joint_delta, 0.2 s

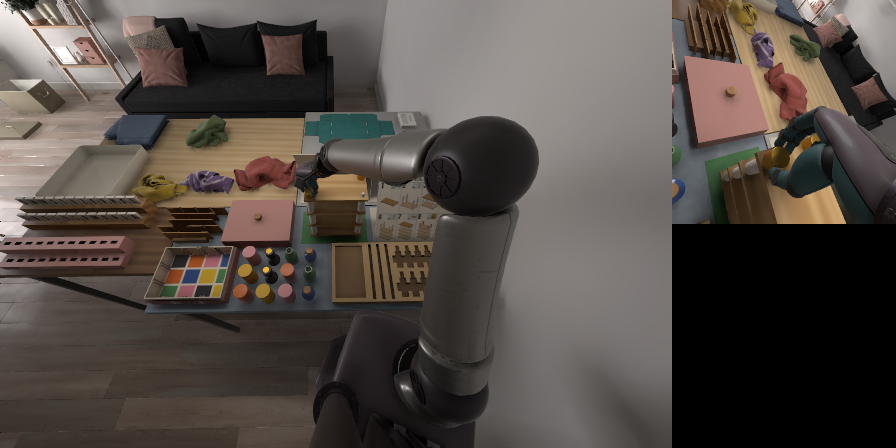R joints -35 34 14 92 17 22 -38, 427 452 296, 0 0 -100, 37 93 0, 23, tips 15 27 124, 24 66 125, 6 65 125, -10 40 62, -21 39 56. Torso joints 796. Camera 6 182 868, 49 20 -84, 38 -92 0

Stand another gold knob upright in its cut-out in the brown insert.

R497476492501497517512485t501511497i499493498m500494498r500500497l501501499
